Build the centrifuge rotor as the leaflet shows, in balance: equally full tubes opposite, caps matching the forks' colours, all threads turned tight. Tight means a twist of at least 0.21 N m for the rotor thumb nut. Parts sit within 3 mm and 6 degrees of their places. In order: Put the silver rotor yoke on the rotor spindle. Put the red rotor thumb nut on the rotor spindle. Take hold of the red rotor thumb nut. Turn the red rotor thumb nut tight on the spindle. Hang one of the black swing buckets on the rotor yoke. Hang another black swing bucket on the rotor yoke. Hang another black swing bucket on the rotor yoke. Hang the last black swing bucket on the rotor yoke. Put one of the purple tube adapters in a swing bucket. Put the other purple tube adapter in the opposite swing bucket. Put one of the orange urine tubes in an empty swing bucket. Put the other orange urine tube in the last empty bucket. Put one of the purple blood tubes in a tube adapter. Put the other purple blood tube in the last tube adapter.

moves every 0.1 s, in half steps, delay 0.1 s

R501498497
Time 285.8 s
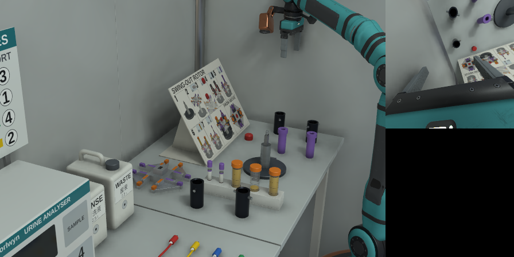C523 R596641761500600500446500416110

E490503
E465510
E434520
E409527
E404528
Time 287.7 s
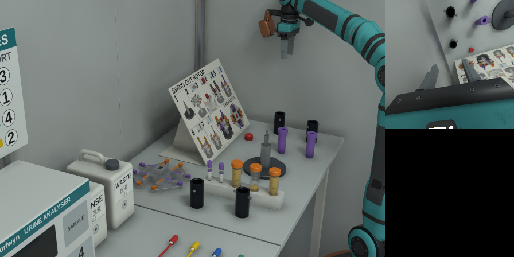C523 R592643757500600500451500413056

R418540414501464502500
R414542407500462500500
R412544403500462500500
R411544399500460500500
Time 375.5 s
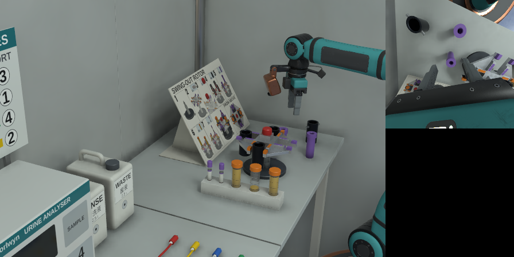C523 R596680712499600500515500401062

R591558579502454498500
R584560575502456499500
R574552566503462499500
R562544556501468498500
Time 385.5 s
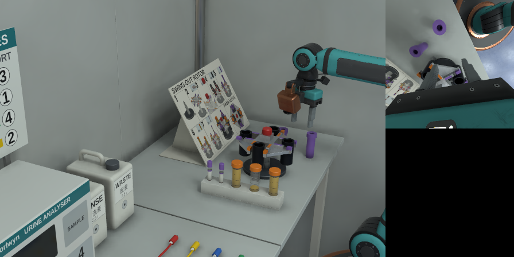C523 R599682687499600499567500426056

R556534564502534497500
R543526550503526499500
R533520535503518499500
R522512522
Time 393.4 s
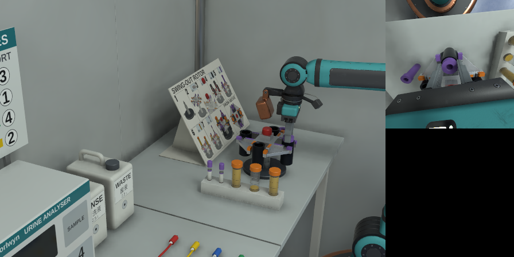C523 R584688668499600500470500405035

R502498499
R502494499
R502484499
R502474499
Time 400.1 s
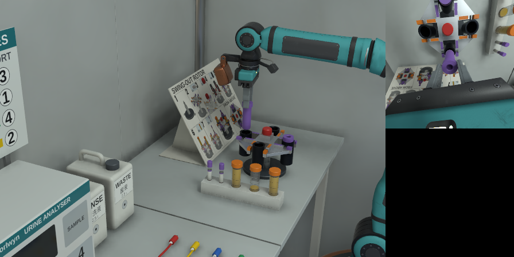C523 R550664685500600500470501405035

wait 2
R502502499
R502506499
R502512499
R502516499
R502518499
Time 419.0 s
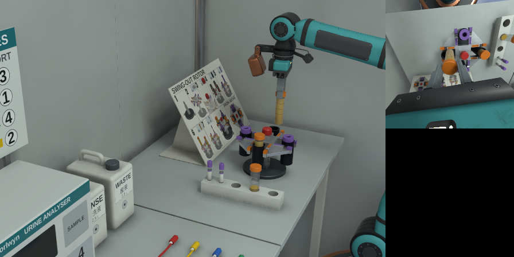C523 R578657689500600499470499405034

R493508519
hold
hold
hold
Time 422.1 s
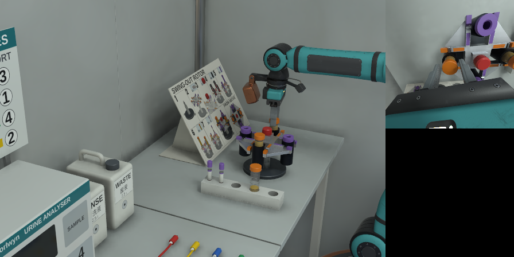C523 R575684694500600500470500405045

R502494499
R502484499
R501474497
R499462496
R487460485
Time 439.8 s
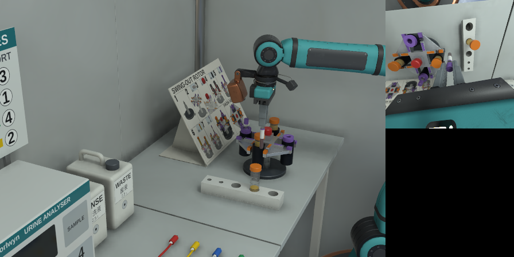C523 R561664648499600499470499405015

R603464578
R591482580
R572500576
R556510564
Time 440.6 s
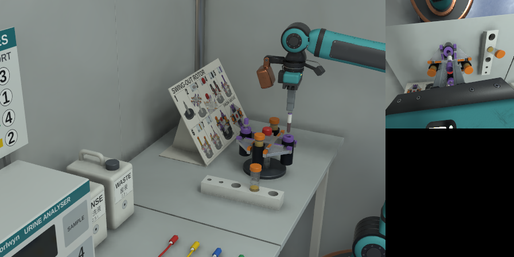C523 R584661668500600499470499405015

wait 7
R501498497
hold
hold
R501502497
R501508497
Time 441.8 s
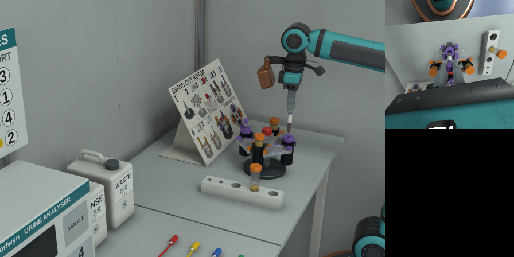C523 R584661669500600499470500405015

R501512497
R501516497
R502518499
R502520499
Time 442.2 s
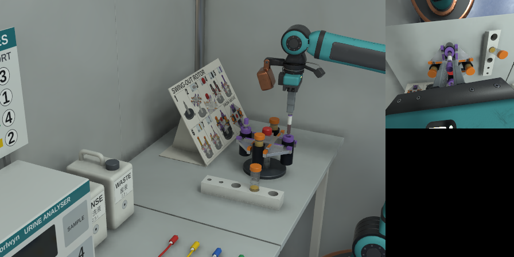C523 R584662668500600499470500405015

R502526499
R502534499
R502546499
R502552499
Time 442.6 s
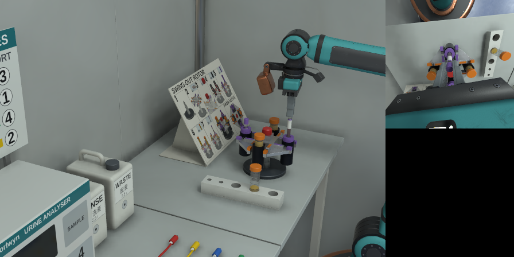C523 R584667668500600499470499405015

R502556499
R499552498
R501544497
R501532497
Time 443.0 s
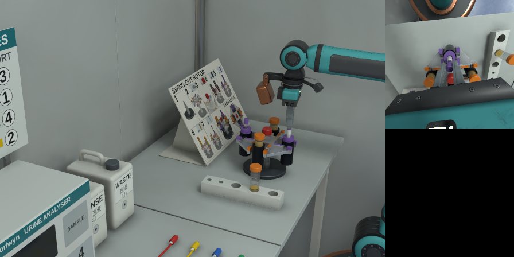C523 R584676668500600499470499405015

R502522499
R502514499
hold
hold
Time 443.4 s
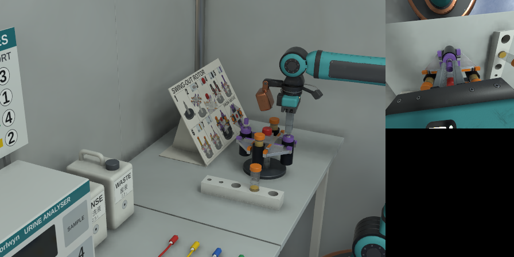C523 R584680668500600499470499405015

hold
R502498499500500500511
hold
hold
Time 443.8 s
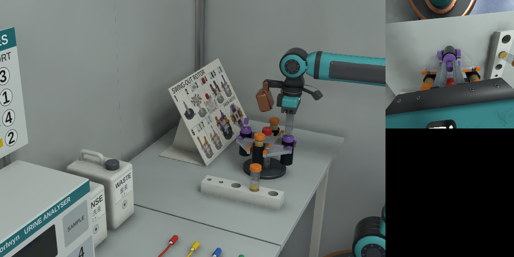C523 R584681668500600499470500405025

hold
hold
R500490500
R500482500
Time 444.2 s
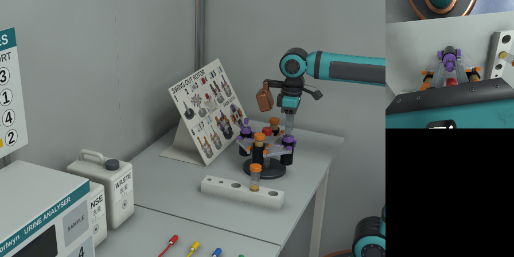C523 R584681668500600499470499405026

R500466500
R500452500
R492432502
R483416505502500499510
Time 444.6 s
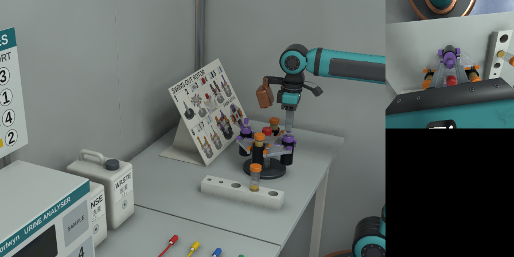C523 R584677669500600499470499405026

R472408511
R465408515
R465420515
R469434516
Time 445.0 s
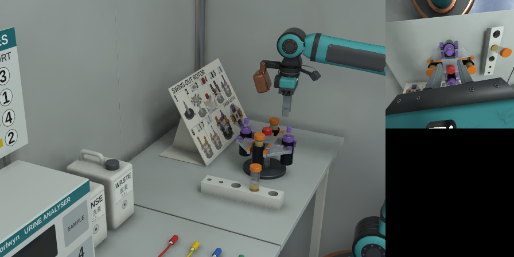C523 R580663670500600500470500405036

R478452511
R488466508
R495480504
hold
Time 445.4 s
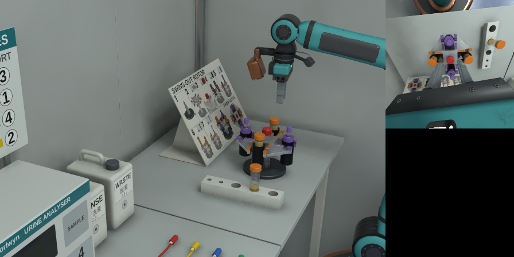C523 R576654672500600500470500405036

hold
hold
hold
hold
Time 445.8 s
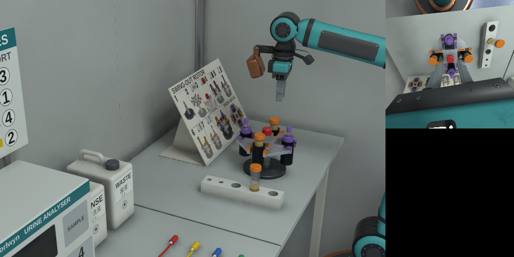C523 R575653673500600500470500405036

hold
hold
hold
hold
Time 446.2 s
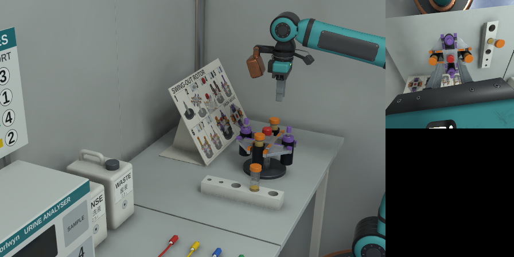C523 R575653673500600500470500405036

hold
hold
hold
hold
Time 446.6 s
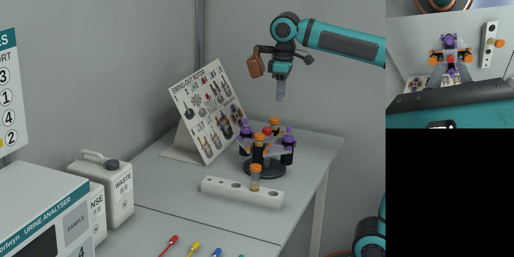C523 R575653673500600500470500405036

done
